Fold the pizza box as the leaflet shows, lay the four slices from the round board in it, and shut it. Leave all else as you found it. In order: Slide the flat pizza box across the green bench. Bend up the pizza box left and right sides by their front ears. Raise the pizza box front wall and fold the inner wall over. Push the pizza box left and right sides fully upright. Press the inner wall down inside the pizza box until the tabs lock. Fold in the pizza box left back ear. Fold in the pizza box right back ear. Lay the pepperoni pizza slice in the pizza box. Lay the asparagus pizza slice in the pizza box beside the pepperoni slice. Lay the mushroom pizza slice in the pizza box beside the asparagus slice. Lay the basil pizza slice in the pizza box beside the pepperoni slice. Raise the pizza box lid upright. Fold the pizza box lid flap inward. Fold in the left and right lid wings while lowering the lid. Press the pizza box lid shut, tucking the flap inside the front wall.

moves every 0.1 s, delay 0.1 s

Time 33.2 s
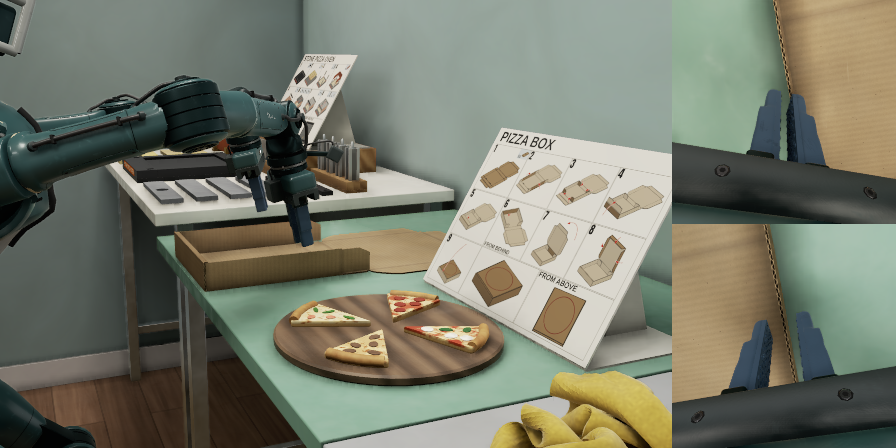C513 R487579576518598507540499408022e453518502 L466576636523597509505508400007e385534663

R502523501500500499490e502508502 L547511529497478491503
R500520500e501505501 L530516517498486494503
R499512500500500500482 L513520507500495497496
R499506500 L504522502501499498500
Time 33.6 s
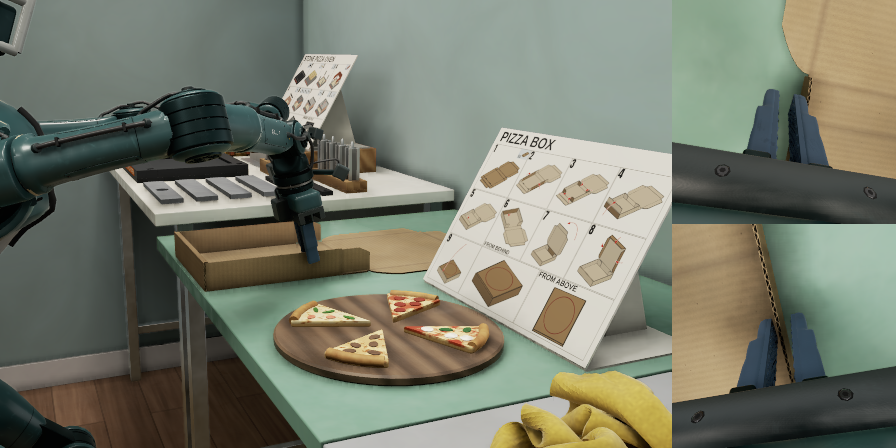C513 R489588577520598507538499408012e453521504 L485581648530595512538500407010e394537654

R500503500500500500500 L502519497
L507511489
L513504480
R500503499 L512501474e513495483
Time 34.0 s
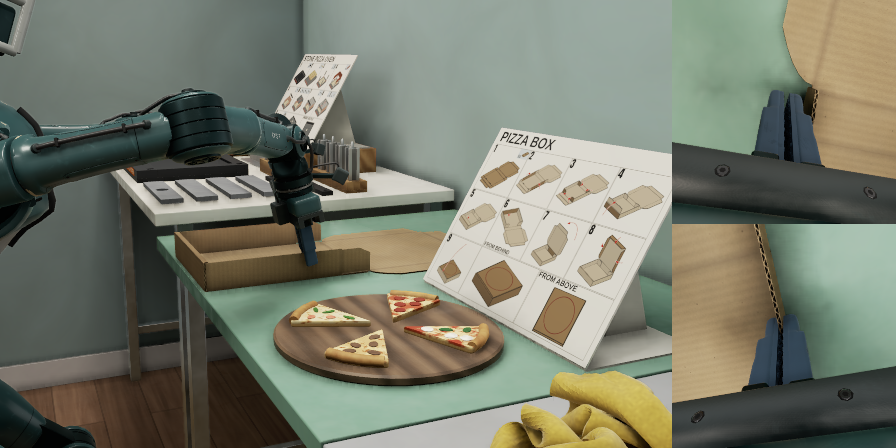C513 R489588577520598508538500408002e453522504 L487589646531594513539500408003e395541653

L506500471e508496488
L495500472
L485502475
L478502482
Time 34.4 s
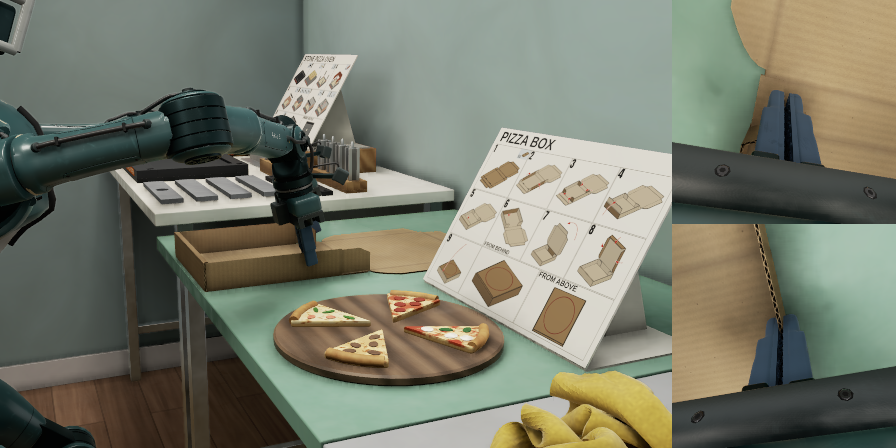C513 R489588577519598508538500408002e453522504 L489588635532594513539500408003e399540648

L475501488
L475501496
L476501504499500501500
L482501507
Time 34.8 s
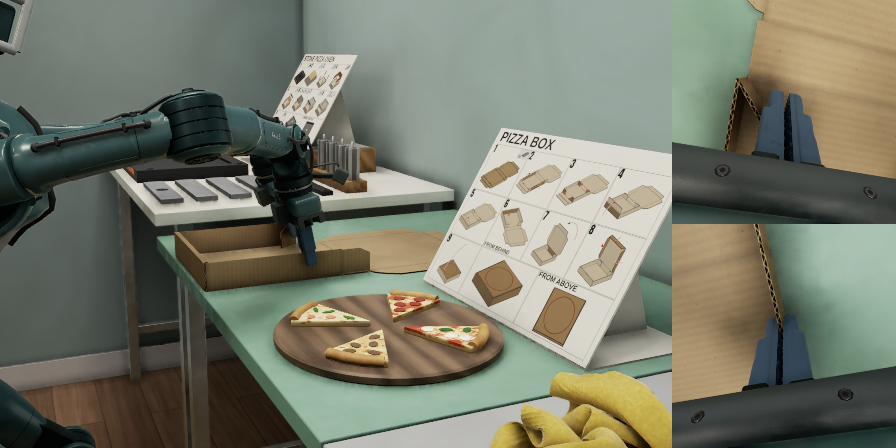C513 R489588577519598508538500408002e453522504 L480589629532594514539500408003e393541655

L490501505
L502501499
R500503499499500500510 L513500494
L521498494e516494483
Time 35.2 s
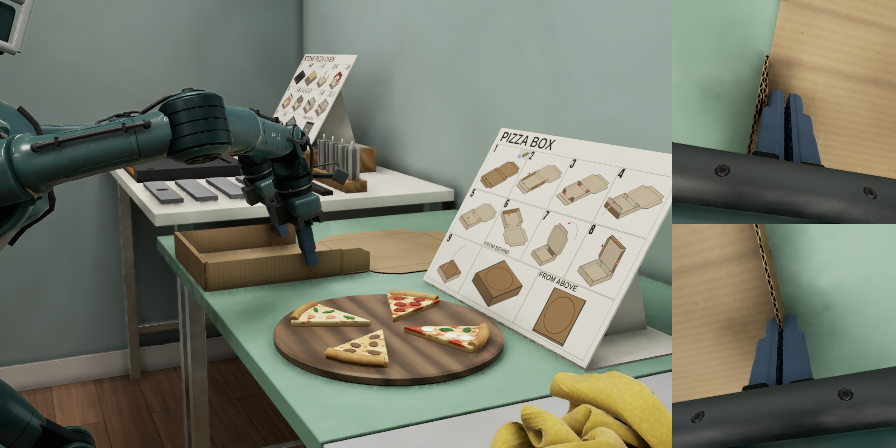C513 R489588577519598508538500408002e453522504 L474589631531594513539500408003e390542659

R500502500499500500517 L524494498
L522486503
R500496500500500499506 L518481506500500499506
R500485500 L510482506
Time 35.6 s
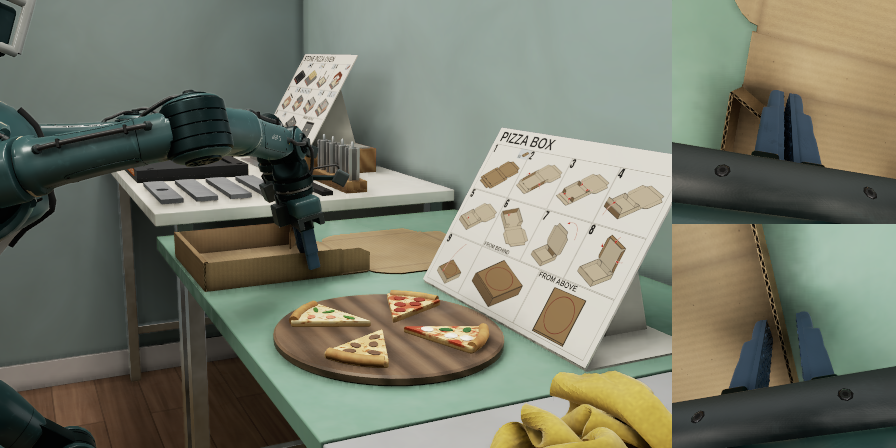C513 R489589577519598507538499408022e453522504 L482587629531594513539500408003e396539651

R501474500500500500496 L500488505500500501510
R505476501 L484494504499500503500
R512486502501500498490 L470498504498500505507
R530496506502500495500 L461500503497500507500
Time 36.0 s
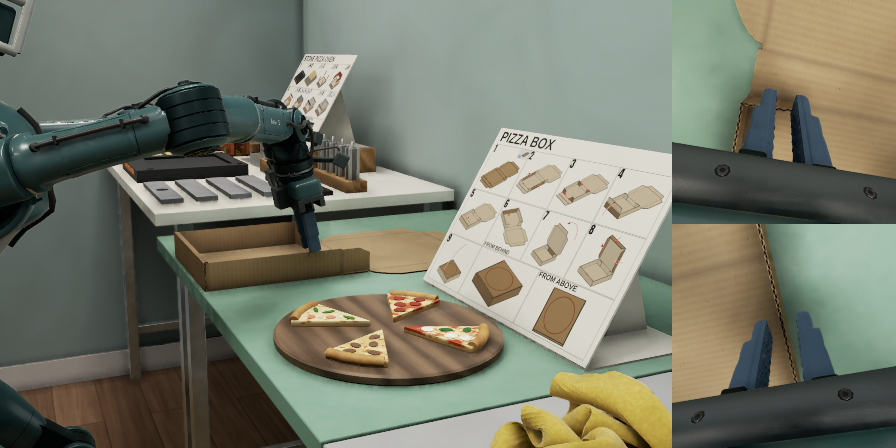C513 R490581577520598507538499408023e453519504 L483580632529595512539500408014e396537651

R547501508503500493493e500507517 L460501502497500507505
R551504508503500493500 L470502502497500506500
R544503507503500493500 L481501501498500504500
R526503504502500495500 L491501500
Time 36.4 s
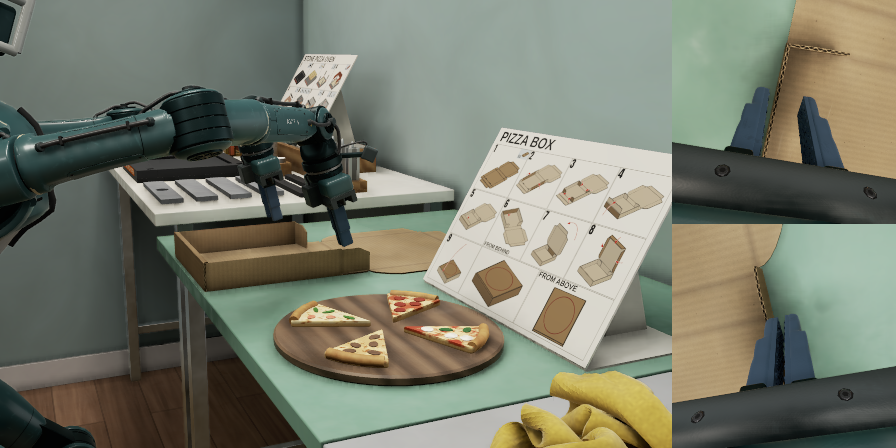C513 R507580580528595511538499408004e453522510 L468580633521597508539500408026e388537661

hold
R502500500 L499500500
R501500500
hold
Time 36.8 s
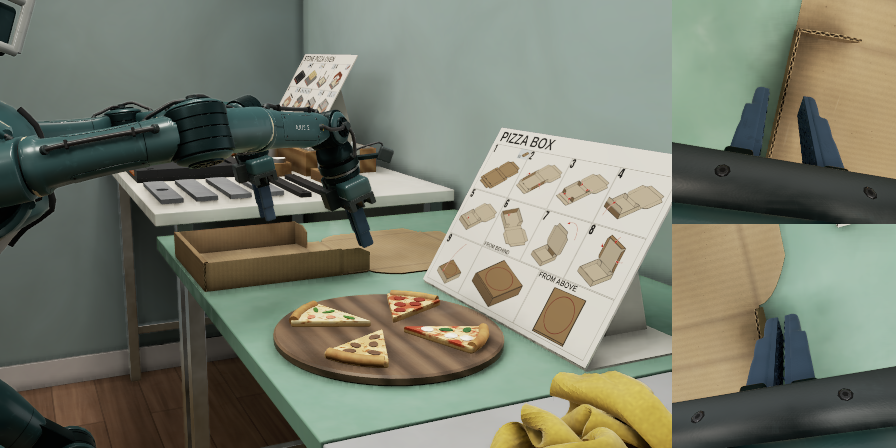C513 R514581581532594512538499408004e453524513 L465580633519598508538500408026e387538662

L500502500
L500511500
L500521500500500500489e500505501
R500503500 L500520500e500506500
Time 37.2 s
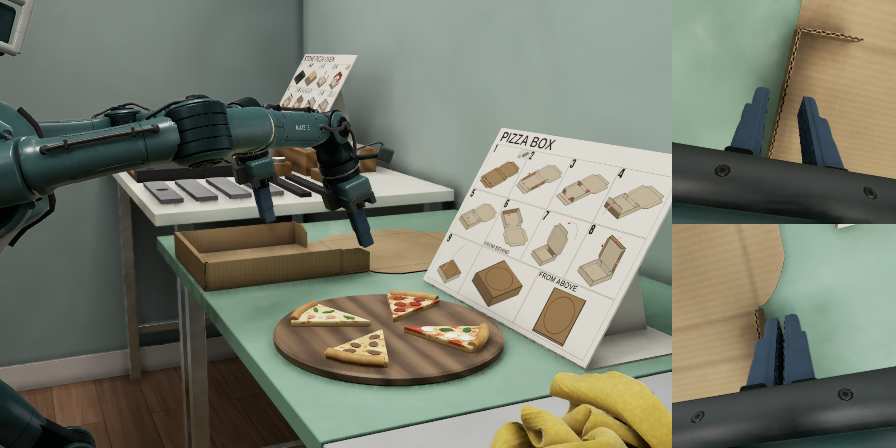C513 R514581581532594512538499408004e453524513 L465582633519598508538500408026e387539662

R500508500 L500514500500500500474
R499517500 L500508500
R499523502 L500504501
R498516509 L500502500
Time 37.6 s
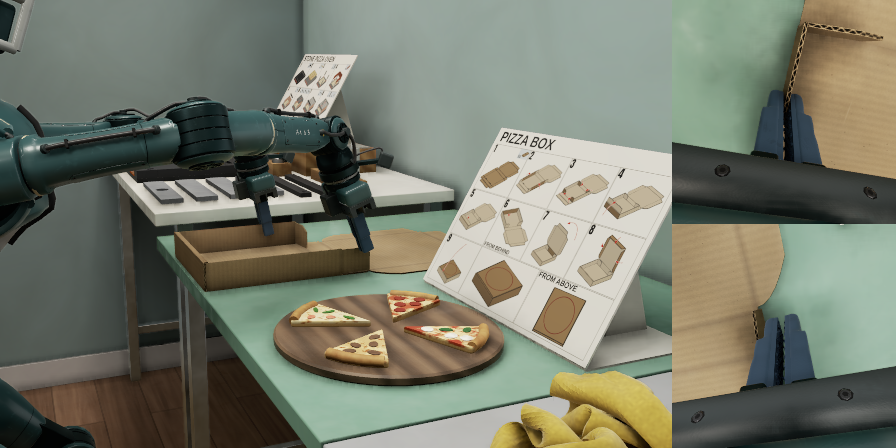C513 R513584581532594512538499407004e453526513 L465589633519598508538500408003e387541662

R496506517
R492501523
R488500525
R480500521
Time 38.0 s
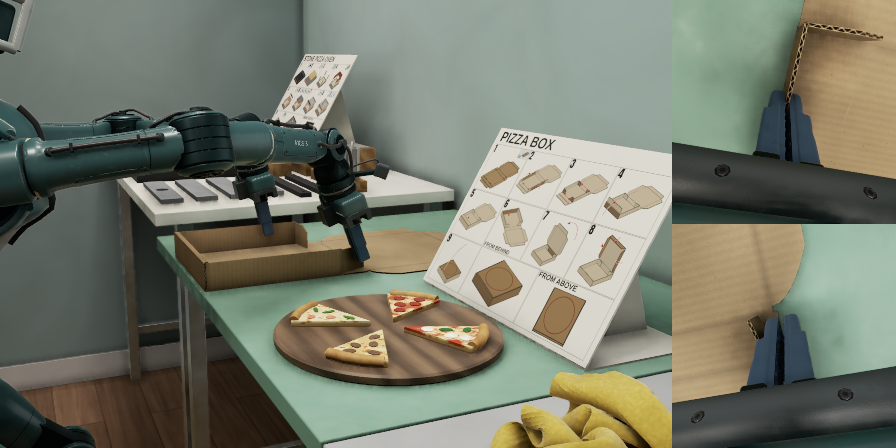C513 R512589587532594512538499407003e452529519 L465589633519598507539499408002e386541662

R474500512e499491498
R471500501e501486487
R471501494
R477501487
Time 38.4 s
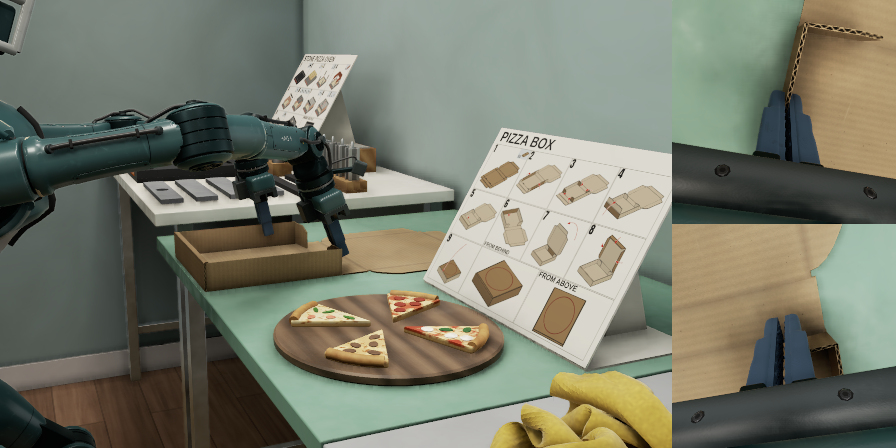C513 R501588593533594512538499408004e452526519 L465589633520598507539499408002e386541662

R484500483
R490500481
R494500483
R499500495
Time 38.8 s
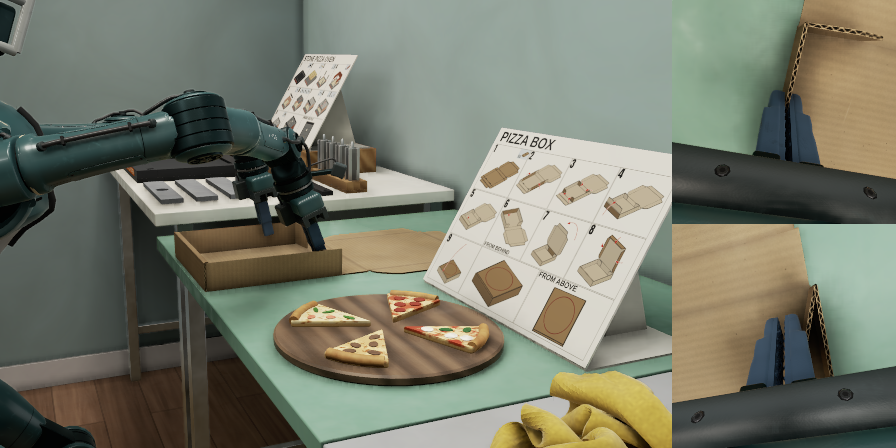C513 R493589586533594513538499408004e453522510 L465589633520598507539499408002e386541662

R503501507 L500502501501500501510
R507500515 L500502501501500501507
R511498519 L500502501501500500514
R515493517
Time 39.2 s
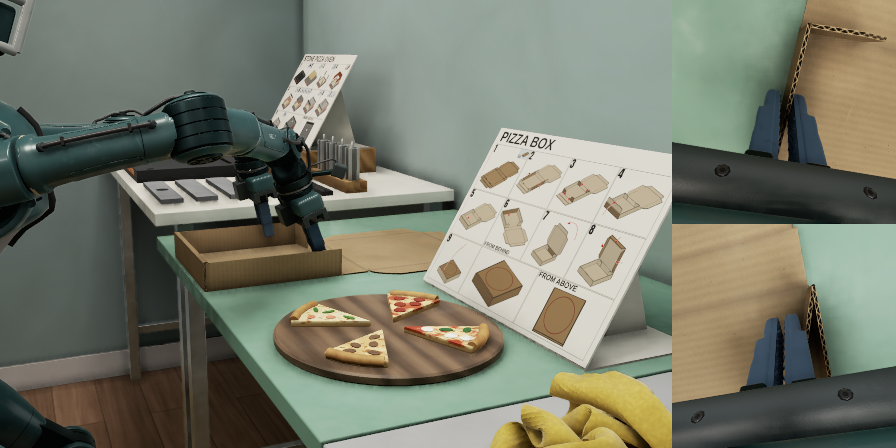C513 R494589587532594512538499407004e453523512 L465589633519598507538499408009e387542662

R517488513e495499519 L500498500500500500513
R515482507 L500492500
R511477500500500500513 L500485500500500500503
R500479481499500503500 L500478500
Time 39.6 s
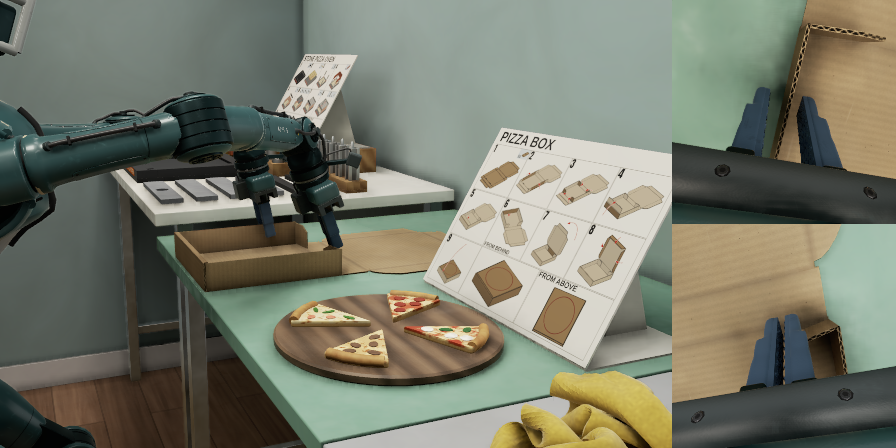C513 R501583593532594512538499407004e451523520 L465588633519598507538500408025e387541662

R489483461497500507522 L500476499
R484487451497500508500 L500484499
R483491453497500508500e502489458
R489495471498500506500 L500500500
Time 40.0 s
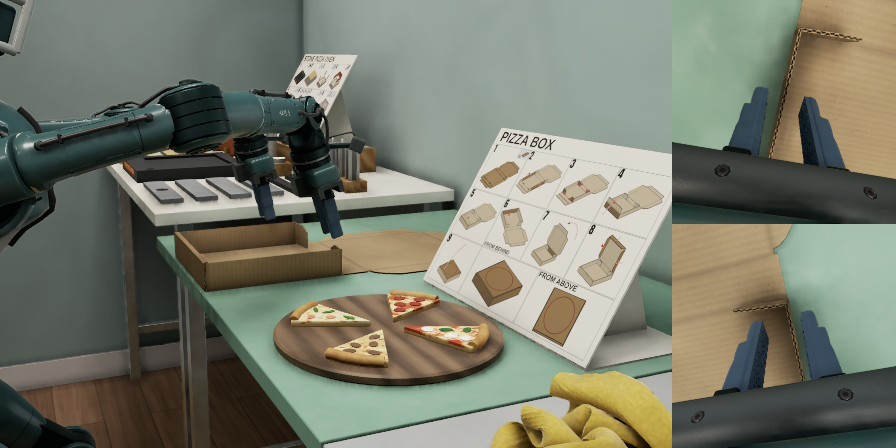C513 R498576579525596509538499408030e452519507 L465579633519598508538500408028e387537662

R496498490
R499501499
R500501500499500500500
B501499500
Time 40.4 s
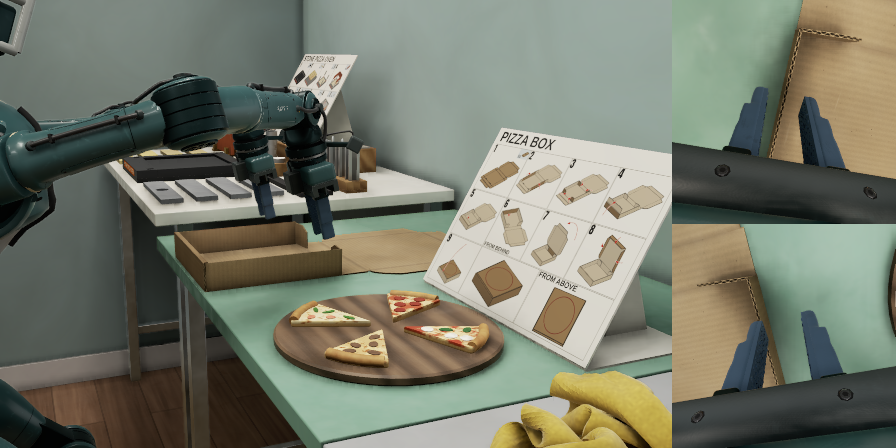C513 R495574572520598508538500408030e452517500 L465579633519598508538500408028e387537662

B509496500
B522491499
B534486499
B537484499
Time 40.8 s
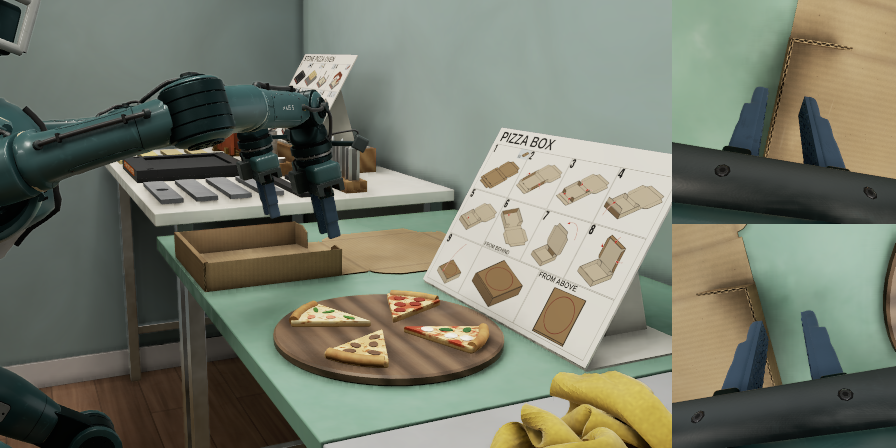C513 R499574572520598507538499408030e457517500 L470579633520598508538499408028e392537662

B530487499
B515494499
hold
hold
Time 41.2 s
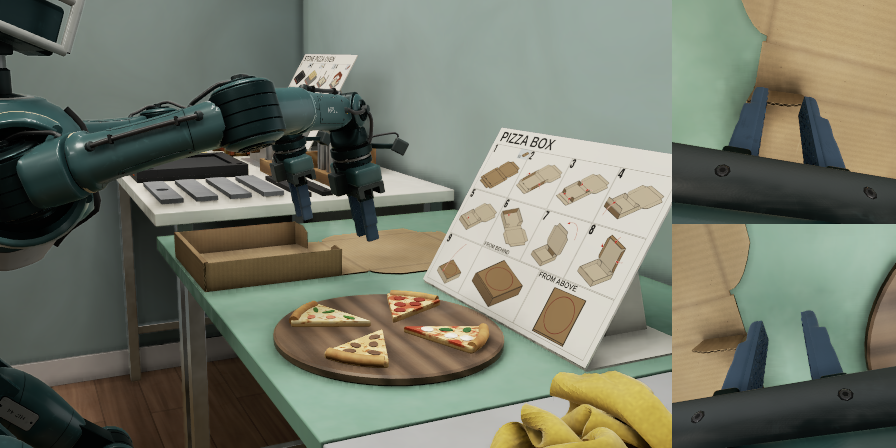C513 R514575571519598507538499407030e471517500 L485580632519598508538500407028e406537661

hold
hold
hold
hold
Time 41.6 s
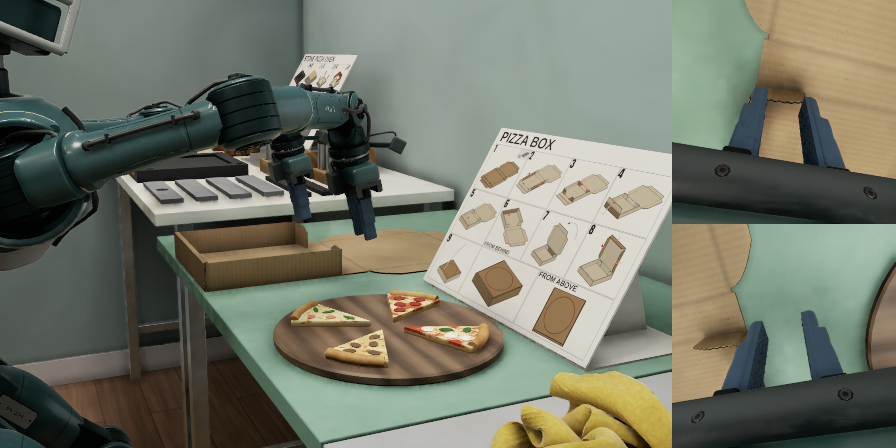C513 R513574571520598507538499407030e470517500 L483579633519598507538500407028e405537661

R503500491498496503515 L496495502
R506499481497491505530 L490490504
R508499474496487507500 L486486506
R509499470495484509532 L483485507
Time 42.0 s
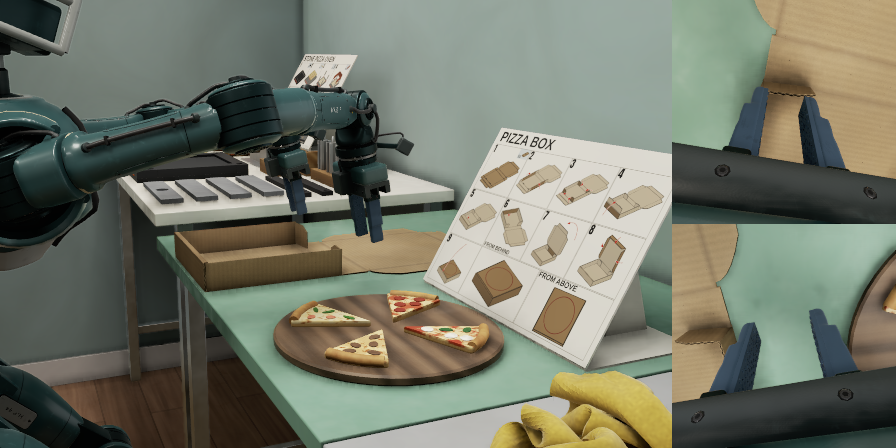C513 R514574566514599506546499411048e470518498 L481576634519598507538500407028e404536663

R510499467495482509500 L481488507
R511499466495482507520 L476493506500502500500
R510500467496482504500e499501488 L463497504500512501500
R509501470498482502500e499499486 L451500502500523501500
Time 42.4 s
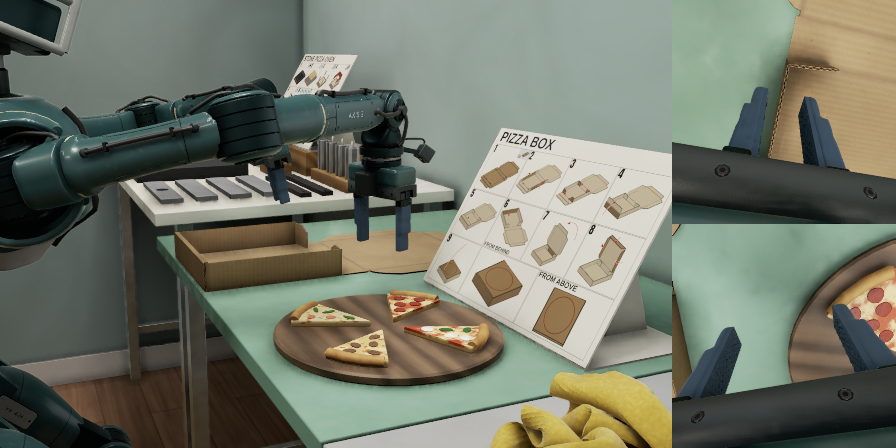C513 R519574551501600501568500427081e471520494 L471572637520598507534500406028e397535668

R508502472499482500500 L440500499500535501500
R508504475500483500500 L434501497500544502500
R507505478500484500500 L433501495500548502500
R507505479500486500500 L434501495500550502500
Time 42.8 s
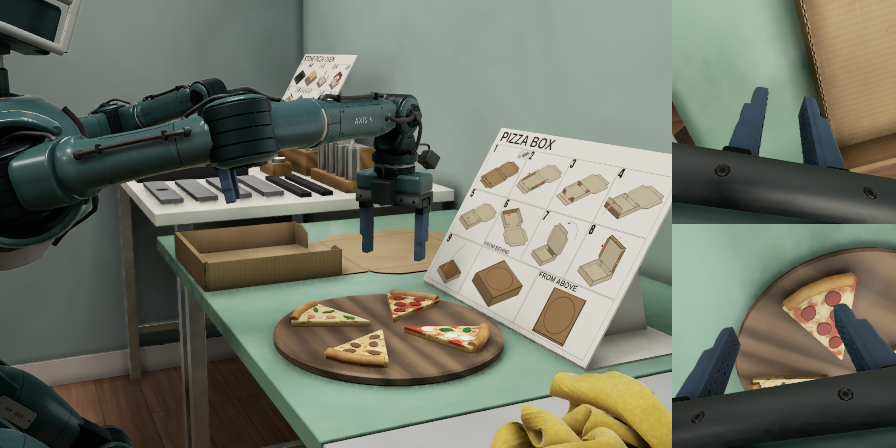C513 R522575539500600500585500447081e470521487 L444572637520598497479501402028e376537679

R506506480500489500500 L434500494500552502500
R506506481500492500500 L436500494500550502500
R506506481499495500500 L444501495500542502500
R506506482499497500500 L456501496500532502500
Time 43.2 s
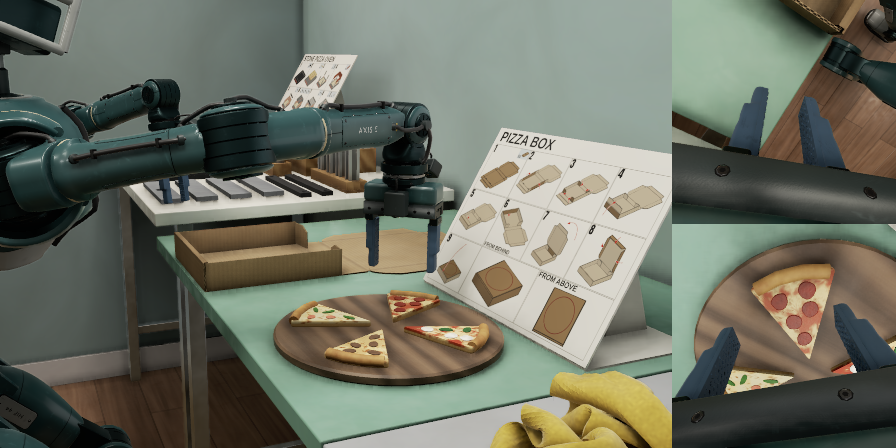C513 R525578531500600500592500461081e470524481 L416572635512598486419501442028e351539683

R504504489 L476500497500518502500
L493500499500506501500
R500500500
hold
